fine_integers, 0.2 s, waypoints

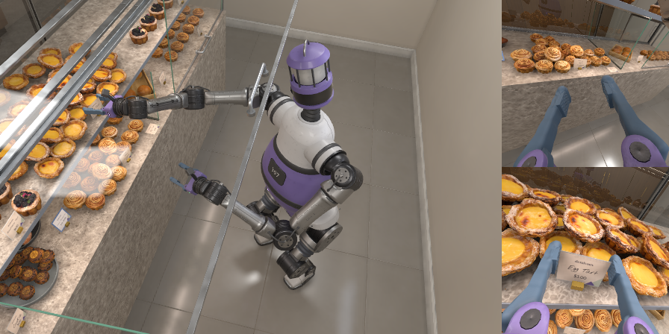R 730 -487 377, 60 -77 -23, -79 -62 1, 71. L 545 -151 196, 30 -92 -24, -81 -38 45, 50. Camera 877 792 1426, -38 -52 -77, -85 53 6
73027,-48720,37716,19005,-9206,14946,7146,54477,-15125,19594,17910,-7256,9684,4990

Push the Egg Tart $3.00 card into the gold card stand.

73037,-48577,37017,19014,-9217,14952,6172,54476,-15120,19591,17903,-7268,9690,4990
